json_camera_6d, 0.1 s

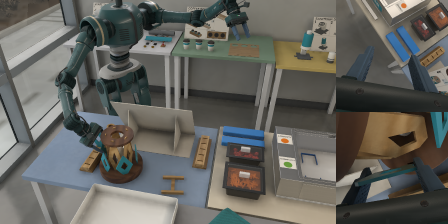R -303 159 1455, 62 55 56, -46 83 -31, 68. L 388 -388 1537, 35 94 -3, -85 30 -43, 58. Base. Camera 1055, -2 -83 -56
{"right": {"position": [-0.303, 0.159, 1.455], "rotation": [0.639, 0.060, -0.767, -0.456, 0.833, -0.314], "gripper": 0.068}, "left": {"position": [0.388, -0.388, 1.537], "rotation": [0.391, -0.177, -0.903, -0.853, 0.300, -0.428], "gripper": 0.058}, "base": [0.000, 0.000, 0.000]}

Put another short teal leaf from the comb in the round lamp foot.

{"right": {"position": [-0.303, 0.161, 1.454], "rotation": [0.651, 0.058, -0.757, -0.448, 0.834, -0.322], "gripper": 0.058}, "left": {"position": [0.387, -0.389, 1.537], "rotation": [0.391, -0.177, -0.903, -0.853, 0.299, -0.428], "gripper": 0.058}, "base": [0.000, 0.000, 0.000]}
